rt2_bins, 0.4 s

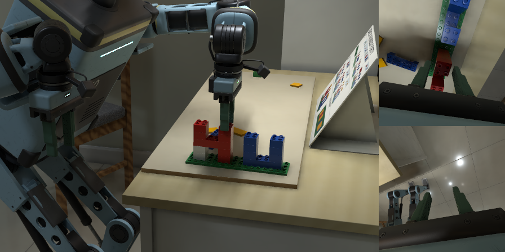R 298 -448 971, -1 0 -100, -1 -100 0, 46. L 496 -30 903, 0 0 -100, 13 -99 0, 46. Base. Camera 956 -1356 1436, -36 86 -36, 92 39 0

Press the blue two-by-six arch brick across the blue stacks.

0 161 186 128 128 128 89 148 129 184 150 128 128 145 148 128 128 128
